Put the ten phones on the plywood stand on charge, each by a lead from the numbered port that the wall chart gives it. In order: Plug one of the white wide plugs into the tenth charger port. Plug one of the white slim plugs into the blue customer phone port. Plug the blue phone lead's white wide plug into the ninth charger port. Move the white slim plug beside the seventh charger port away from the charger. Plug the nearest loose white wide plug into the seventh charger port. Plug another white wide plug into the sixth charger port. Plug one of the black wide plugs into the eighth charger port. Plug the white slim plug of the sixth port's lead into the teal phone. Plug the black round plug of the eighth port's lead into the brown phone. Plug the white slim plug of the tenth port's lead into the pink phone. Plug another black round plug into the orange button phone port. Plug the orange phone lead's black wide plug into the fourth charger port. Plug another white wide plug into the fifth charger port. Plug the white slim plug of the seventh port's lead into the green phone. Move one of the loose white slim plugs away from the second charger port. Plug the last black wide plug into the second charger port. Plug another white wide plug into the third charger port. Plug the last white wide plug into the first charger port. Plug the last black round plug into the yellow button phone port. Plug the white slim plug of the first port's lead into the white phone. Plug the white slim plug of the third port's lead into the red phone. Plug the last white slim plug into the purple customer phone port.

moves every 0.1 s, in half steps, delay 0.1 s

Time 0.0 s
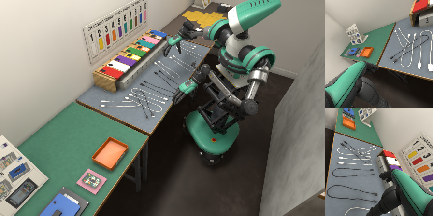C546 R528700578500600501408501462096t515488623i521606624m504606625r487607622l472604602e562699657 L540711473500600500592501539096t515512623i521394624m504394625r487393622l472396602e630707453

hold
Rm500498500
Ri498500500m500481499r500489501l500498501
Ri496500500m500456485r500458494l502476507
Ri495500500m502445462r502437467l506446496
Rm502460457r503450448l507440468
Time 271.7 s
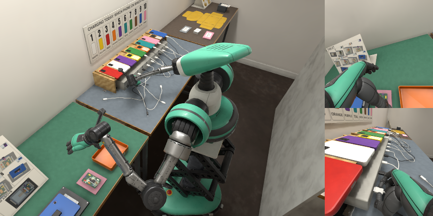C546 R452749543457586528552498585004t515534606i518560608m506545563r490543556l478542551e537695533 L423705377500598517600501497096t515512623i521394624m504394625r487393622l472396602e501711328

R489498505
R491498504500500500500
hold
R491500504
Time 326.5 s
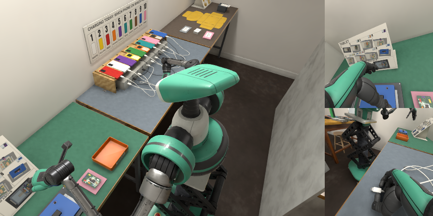C546 R529758543539591482458500409010t518529606i518565607m506544574r490540566l479539560e556684510 L401706336500598517600501497096t515512623i521394624m504394625r487393622l472396602e479711287

R506498500500464500500t499505500i500496501
R504498499500474500500i501495500
R502500500500490500500i501495500
R502502500i500495500
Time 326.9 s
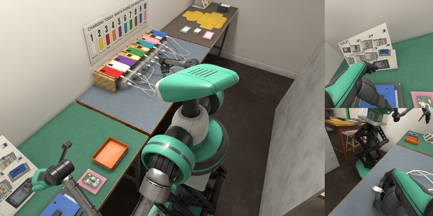C546 R530757543541591489473500404004t517533606i518561608m506544574r490540566l479539560e555684511 L401706336500598517600500497096t515512623i521394624m504394625r487393622l472396602e479711287

R502504500t500500499i500497498
R500508500t501507496i501492495m500500497r500500498l500501498
R500510502t502514492i503487491r500500497l501500497
R500502500t502515492i503486492m500500497l501500497
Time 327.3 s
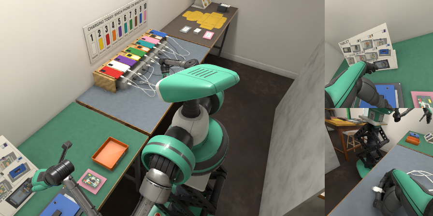C546 R530758543541591489474500403002t518534605i519558606m506544572r490540565l479539558e555684510 L401705336500598517600501497096t515512623i521394624m504394625r487393622l472396602e479711287

R500494502t502515493i503485493m500500497r500500497l501501497
Rm500500497r500500497l501500497
Rt501511495i502489494m500500497r500500497l500500498
R501498498t501507497i502493496m500500497r500500497l500500498
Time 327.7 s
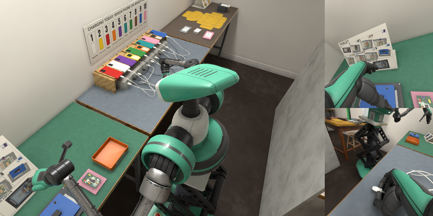C546 R530757543541591489474500403001t518535605i518557607m506544569r491540561l480539555e555684511 L401706336500598517600500497096t515512623i521394624m504394625r487393622l472396602e479711287

Rt500506498i501494497m500500497l500500498
Rm500500497r500501497l500501498
Rt501506497m500500497
hold
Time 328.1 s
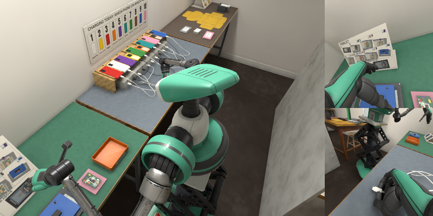C546 R530757543541591489474500403001t517535606i518558608m506544565r491540558l479540552e556684511 L401705336500598517600501497096t515512623i521394624m504394625r487393622l472396602e479711287

R500494500m500501498r499501499l500501499
R498488500
R495474503500506500500
R487458505500512500500r500502499l500501500
